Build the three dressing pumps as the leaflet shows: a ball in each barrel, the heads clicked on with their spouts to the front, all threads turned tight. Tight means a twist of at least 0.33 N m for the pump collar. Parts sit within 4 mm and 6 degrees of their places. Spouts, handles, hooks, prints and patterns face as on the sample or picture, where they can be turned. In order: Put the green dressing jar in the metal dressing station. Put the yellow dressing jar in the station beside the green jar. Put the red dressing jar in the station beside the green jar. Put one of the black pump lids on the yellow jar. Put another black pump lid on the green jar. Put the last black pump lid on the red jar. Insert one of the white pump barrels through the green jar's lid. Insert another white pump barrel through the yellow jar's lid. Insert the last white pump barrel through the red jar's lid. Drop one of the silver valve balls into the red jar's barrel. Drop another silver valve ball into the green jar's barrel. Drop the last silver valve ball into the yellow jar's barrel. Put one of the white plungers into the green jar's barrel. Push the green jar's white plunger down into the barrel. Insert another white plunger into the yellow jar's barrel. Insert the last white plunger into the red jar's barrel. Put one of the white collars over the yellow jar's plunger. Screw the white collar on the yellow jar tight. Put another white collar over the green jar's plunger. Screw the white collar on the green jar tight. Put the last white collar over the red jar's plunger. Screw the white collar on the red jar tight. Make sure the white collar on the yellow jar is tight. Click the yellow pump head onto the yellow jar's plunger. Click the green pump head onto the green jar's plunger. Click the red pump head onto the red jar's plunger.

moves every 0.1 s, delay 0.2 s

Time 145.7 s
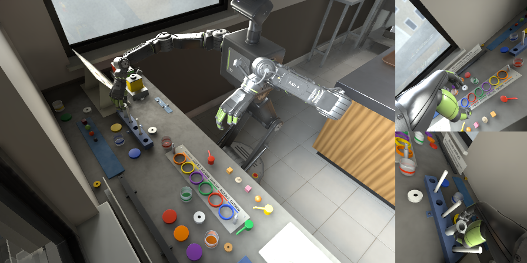C547 R400713496500600499479499402019t515530624i524563626m506565625r490540565l479539559e454662576 L529653407501600500584500555058t515489624i524417625m507417625r490460566l478461560e619636410

R501451502r500500497l501501498e501477498
R501447501e500476492
R501446501501501500500m500496498r500500497l500500498e503475492
R499447506501503500500i499494498l500500498e504476495
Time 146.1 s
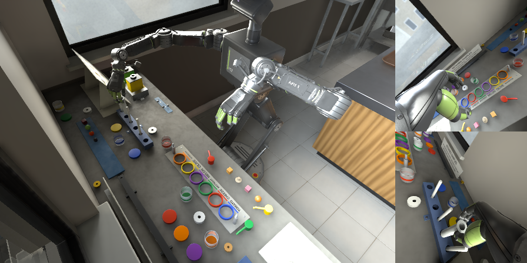C547 R400698496499600499479498402018t515530624i524563625m506565625r490540561l479540555e453654576 L529653407501600500584500555058t515489624i524417625m507417625r490460566l478461560e619636410

R496450513500506500500t501509498r500501497l500500498e503478499
R492460527500511500500i499494499l500501498e504480513
R489471541500516501500
R487480549500520501500r499501499
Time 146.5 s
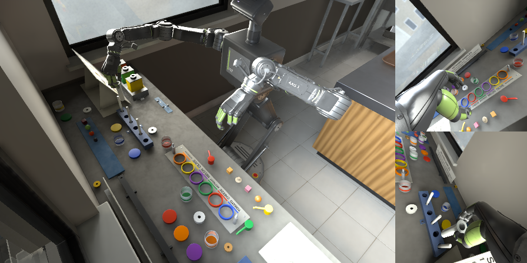C547 R399676499499600499474499403018t515530624i524563625m506564625r491540558l479540553e455644575 L529653407501600500584500555058t515489624i524417625m507417625r490460566l478461560e619636410

R486486551500521500500i499493498l500501499
R485495551501521500500t502511497m500495498r499501499
R485502550501521501500r500502499
R486506550500522501500
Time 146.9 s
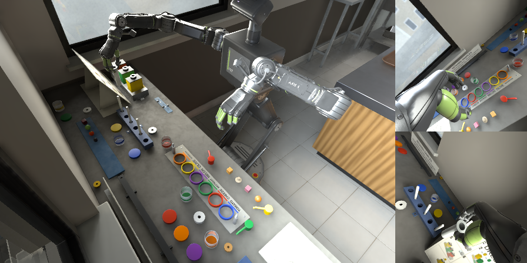C547 R393666518499600499448499414018t515530624i524563626m506564625r490541557l478541551e457639589 L529653407501600500584500555058t515489624i524417625m507417625r490460566l478461560e619636410

R486506551500522501500t501511497e510502529
R486506551501521501500e510502525
R486506551501521501500e509503521
R486506550500522501500
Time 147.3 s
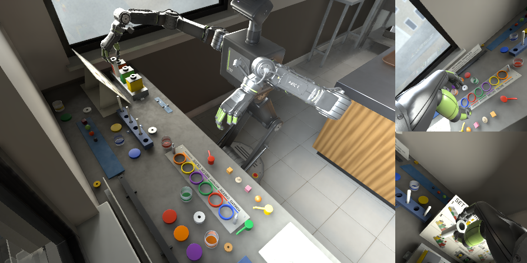C547 R386668540498600500423499436018t516531624i524563626m506564625r490543556l478542551e461641603 L529653407501600500584500555058t515489624i524417625m507417625r490460566l478461560e619636410

R485506550500522501500
R486506550501521502500
R486506550501521502500
R486505550500522501500
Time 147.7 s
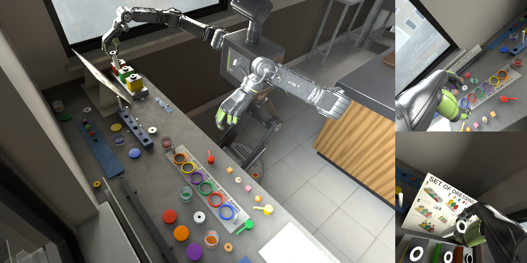C547 R380671563497600501407498465018t516531624i524563626m506564625r490543556l478542551e465643612 L529653407501600500584500555058t515489624i524417625m507417625r490460566l478461560e619636410

R486506550500522501500
R486506550500521502500e501498503
R487505547501520502500e500498500
R491504536501516501500
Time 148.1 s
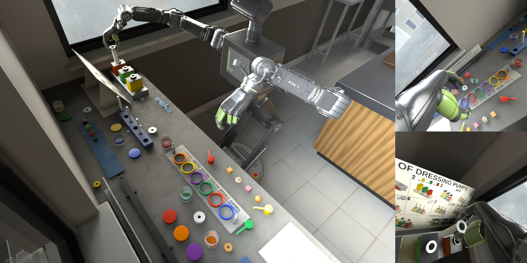C547 R373675585496600502400496497018t516531624i524563626m506564625r490543556l478542551e467645616 L529653407501600500584500555058t515489624i524417625m507417625r490460566l478461560e619636410

R494506523500510501500
R497503511500505501500
hold
hold
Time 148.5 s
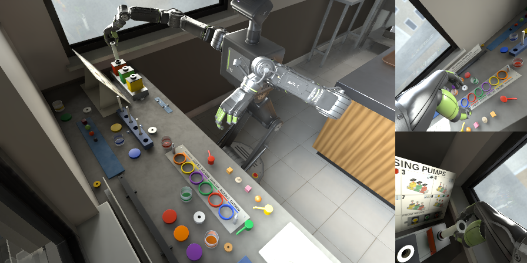C547 R368678602496600503402495521018t516531624i524563626m506564625r490543556l478542551e467645616 L529653407501600500584500555058t515489624i524417625m507417625r490460566l478461560e619636410

hold
hold
hold
R502498499
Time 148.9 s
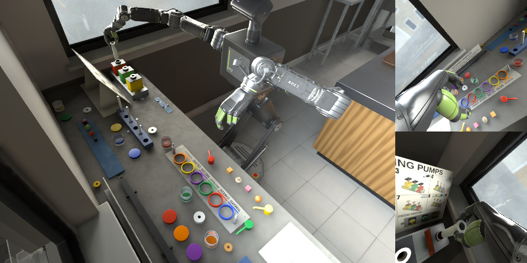C547 R368678602495600504403495522018t516531624i524563626m506564625r490543556l478542551e467645616 L529653407501600500584500555058t515489624i524417625m507417625r490460566l478461560e619636410

hold
R502498499
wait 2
R504502499499500500500
R505505498497500500500
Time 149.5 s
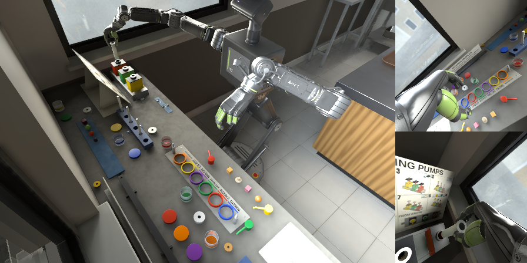C547 R368678602495600504403495522018t516531624i524563626m506564625r490543556l478542551e467645616 L529653407501600500584500555058t515489624i524417625m507417625r490460566l478461560e619636410

hold
hold
hold
hold
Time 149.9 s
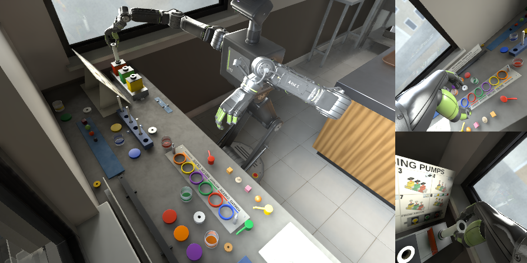C547 R369680602495600501403495522018t516531624i524563626m506564625r490543556l478542551e467646617 L529653407501600500584500555058t515489624i524417625m507417625r490460566l478461560e619636410

hold
R502499500
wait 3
R501499500499500499500
R501501501
R501501501
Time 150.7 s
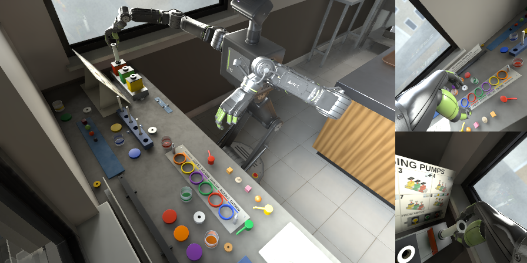C547 R369680602496600501403495522018t516531624i524563626m506564625r490543556l478542551e467646618 L529653407501600500584500555058t515489624i524417625m507417625r490460566l478461560e619636410

R501501501
R501501500
R502501500
R502502500
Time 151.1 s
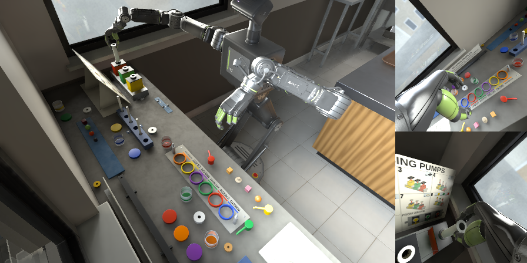C547 R369681602497600500403497522018t516531624i524563626m506564625r490543556l478542551e467647617 L529653407501600500584500555058t515489624i524417625m507417625r490460566l478461560e619636410

R501502500
R501501499
hold
hold
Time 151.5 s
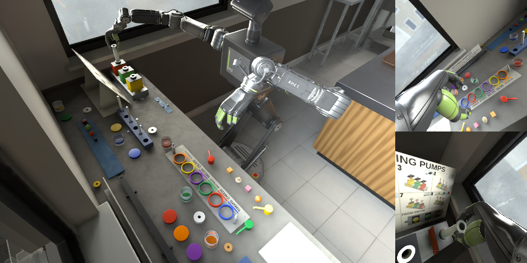C547 R369683602496600500403497522018t516531624i524563626m506564625r490543556l478542551e467647617 L529653407501600500584500555058t515489624i524417625m507417625r490460566l478461560e619636410

R502498500i498492497
R502499500
R502506500
R501514500
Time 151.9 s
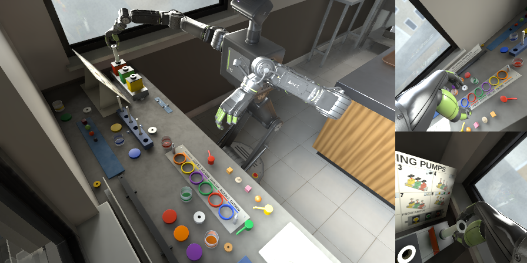C547 R369683602496600500403497522018t516531624i524562625m506564625r490543556l478542551e467647617 L529653407501600500584500555058t515489624i524417625m507417625r490460566l478461560e619636410

R501519500
R501521500
R502522501
R502522501
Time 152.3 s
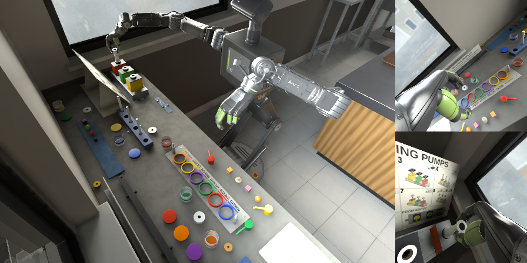C547 R369690602497600500403497522018t516531624i524562625m506564625r490543556l478542551e468649618 L529653407501600500584500555058t515489624i524417625m507417625r490460566l478461560e619636410

R502521500
R502521499
R501520500
R501517500e499500498
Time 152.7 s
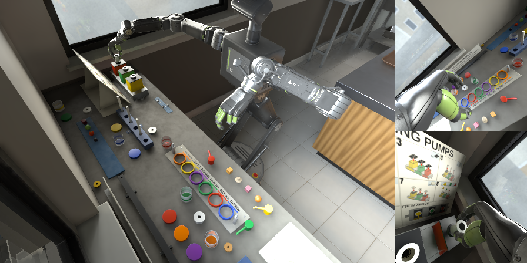C547 R369700602496600500403496522018t516531624i524562625m506564625r490543556l478542551e468652619 L529653407501600500584500555058t515489624i524417625m507417625r490460566l478461560e619636410

R502507500e499498499
R502503500t502511498i500494499
R501499501
R501497500
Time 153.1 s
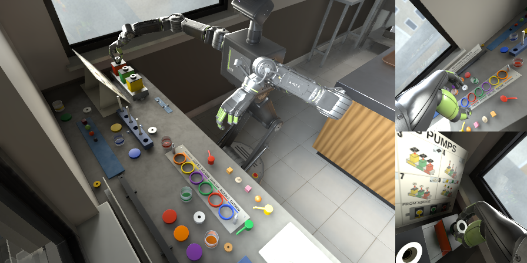C547 R369704602495600500403495523018t515530624i523562625m506564624r490543556l478542551e468653619 L529653407500600500584500555058t515489624i524417625m507417625r490460566l478461560e619636410

R501496500
hold
hold
hold
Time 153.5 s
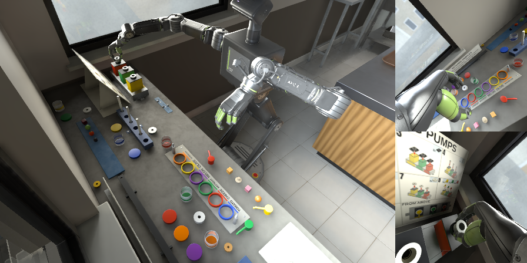C547 R369703602496600500403496522018t516530625i525562626m506564625r490543556l478542551e468653619 L529653407501600500584499555058t515489624i524417625m507417625r490460566l478461560e619636410

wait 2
R501499500t501505499i499496499m500498499
Rt500500499i500499500m500499500
Rt500498500i500502500m500502500
R502499500t500496500i500504500m500504500
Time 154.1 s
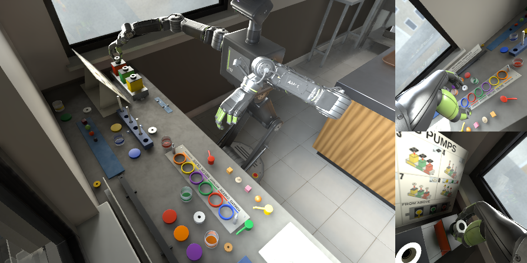C547 R369703602496600500403496522018t516530625i525563626m506564625r490543556l478542551e468653619 L529653407501600500584500555058t515489624i524417625m507417625r490460566l478461560e619636410

Rt500490500i500512500m500511500r500499502l500499501
R501498500t499487500i499515500m500514501r500497503l501497503
R501493500i499511500m500510501r500498506l500499504
R501488500t499495500i499504500m500503500r500499504l500499503
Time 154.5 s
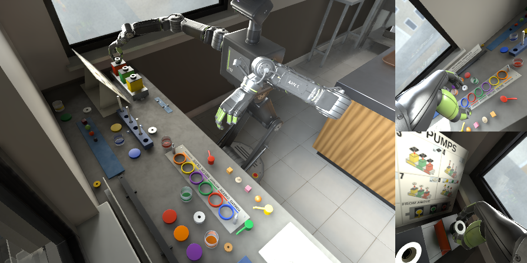C547 R369704602496600500403496522034t516522625i525571626m506572625r490542557l478541551e468653619 L529653407501600500584500555058t515489624i524417625m507417625r490460566l478461560e619636410

R502486500l500501504
R502486500r500500502l501499504
R501491500l501499504
Rr500500502
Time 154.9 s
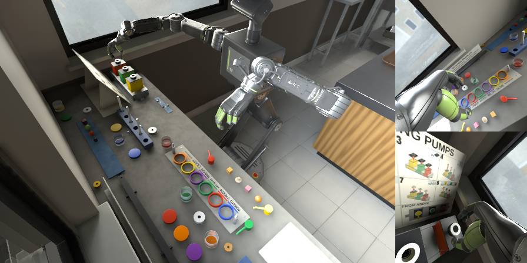C547 R369699602496600500403496522048t515515625i524578626m506578625r490541562l478540556e468652619 L529653407501600500584500555058t515489624i524417625m507417625r490460566l478461560e619636410

Rr500500502
Rr500500502
Rr500500502
hold
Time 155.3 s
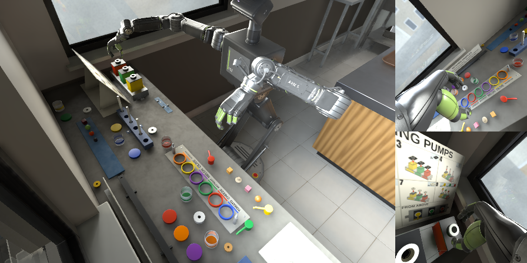C547 R369698602496600500403496522048t515515625i524578626m506578625r490540564l479539559e468651619 L529653407501600500584500555058t515489624i524417625m507417625r490460566l478461560e619636410

hold
R502498500
hold
hold
hold
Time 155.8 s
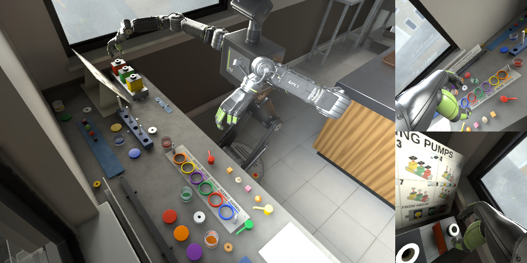C547 R369698602496600500403496522048t515515625i524578626m506578625r490540566l479539559e468651619 L529653407501600500584500555058t515489624i524417625m507417625r490460566l478461560e619636410

Rt500498500i499504500m500496498
Rt500489501i497513501m499480488
Rt500480500i495522500m499472472
Rt500477498i494522497m500473459
Rt500483498i494514497m501485467
hold
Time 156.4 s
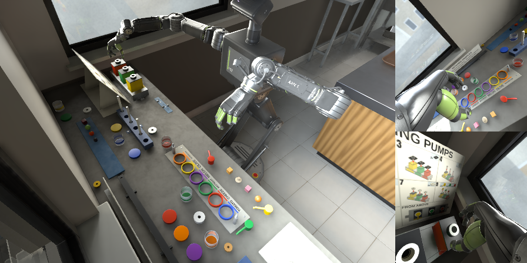C547 R369698602496600500403496522055t515505626i521592627m505558611r490540566l479539559e468651619 L529653407501600500584500555058t515489624i524417625m507417625r490460566l478461560e619636410

Rm500498493
Rm500500495
hold
hold
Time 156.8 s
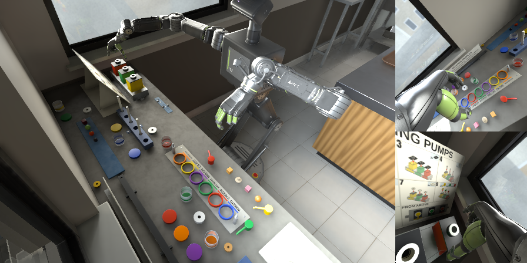C547 R369698602496600500403496522071t515488623i515605624m506543578r490540566l479539559e468651619 L529653407501600500584500555058t515489624i524417625m507417625r490460566l478461560e619636410

hold
R508496493500498500500t500507501i500493502
R515494487500495500500t500508502i500490503m500500499
R521495482500492500500t500508501i500492501
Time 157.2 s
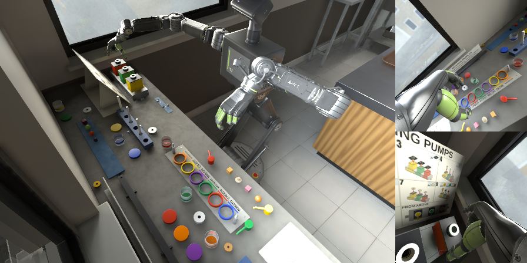C547 R369698602497600500403497522071t515488623i515606624m506543575r490540566l479539559e468651619 L529653407501600500584500555058t515489624i524417625m507417625r490460566l478461560e619636410

R526498478500491500500t500504501i500495501
R527498476500491499500t500507501i500493501m500500498r500500498l500500498
R527498476500491499500t500503500i500496500m500500501r500500501l500500501
R526499476500491499500i500499499r500500501l500500501
